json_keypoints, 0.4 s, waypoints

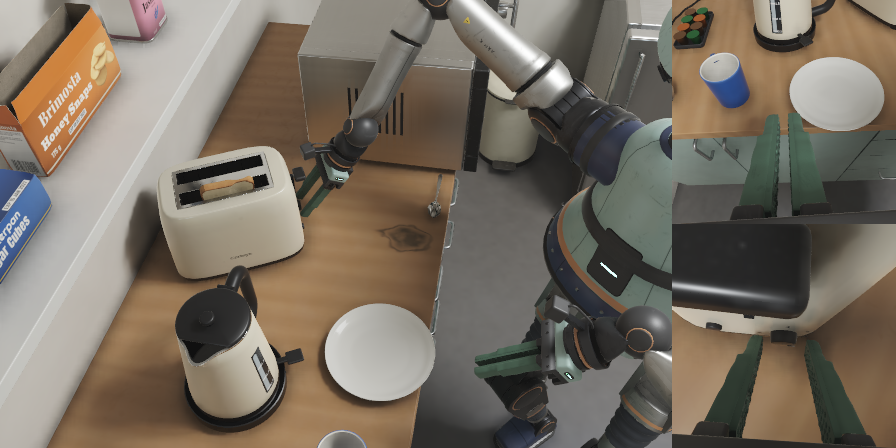R 428 -538 41, 51 -26 -82, -30 -95 11, 38. L 435 32 200, 59 -54 -59, -68 -74 0, 7. Camera 825 357 1084, -31 -58 -75, -85 53 -6
{"right": {"points": [367.7, -507.5, 139.7, 437.0, -510.7, 37.6, 419.8, -565.8, 44.1]}, "left": {"points": [363.3, 97.4, 271.4, 425.4, 22.2, 200.2, 443.8, 42.2, 200.3]}}

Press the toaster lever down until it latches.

{"right": {"points": [352.6, -490.9, 175.3, 423.2, -499.6, 75.0, 404.3, -550.0, 80.6]}, "left": {"points": [363.1, 97.3, 271.4, 424.7, 21.6, 200.2, 444.1, 42.6, 200.3]}}
